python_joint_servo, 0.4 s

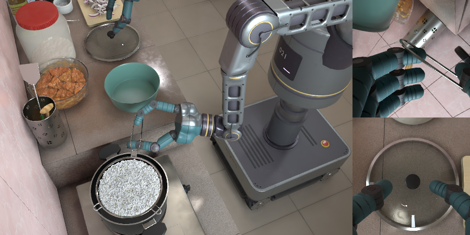R joints 33 36 7 106 115 -6 -61, 761 -477 963, 50 1 -87, 2 -100 0, 69, tips 0 -50 232, 37 164 207, 0 47 234, -37 164 207. L joints -7 83 -25 103 -23 -101 -47, 836 52 941, 90 -44 9, 39 67 -64, 58, tips 0 98 232, 37 11 215, 0 11 215, -37 11 215. Torso joints 187. Camera 1001 792 1958, -24 -54 -80, -92 39 1
right.servo_j([0.578, 0.633, 0.131, 1.851, 2.001, -0.100, -1.072])
right.gripper.move(0.069)
right.move_thumb(0.000, -0.050, 0.232)
right.move_index(0.037, 0.164, 0.207)
right.move_middle(0.000, 0.047, 0.234)
right.move_ring(-0.037, 0.164, 0.207)
left.servo_j([-0.115, 1.456, -0.438, 1.792, -0.395, -1.762, -0.825])
left.gripper.move(0.058)
left.move_thumb(0.000, 0.098, 0.232)
left.move_index(0.037, 0.011, 0.215)
left.move_middle(0.000, 0.011, 0.215)
left.move_ring(-0.037, 0.011, 0.215)
torso.move(0.187)

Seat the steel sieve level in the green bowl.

right.servo_j([0.581, 0.630, 0.134, 1.853, 2.002, -0.101, -1.074])
right.move_index(0.037, 0.164, 0.206)
right.move_ring(-0.037, 0.164, 0.206)
left.servo_j([-0.165, 1.434, -0.472, 1.832, -0.369, -1.776, -0.915])
left.gripper.move(0.061)
left.move_thumb(0.000, 0.100, 0.233)
left.move_ring(-0.037, 0.012, 0.215)
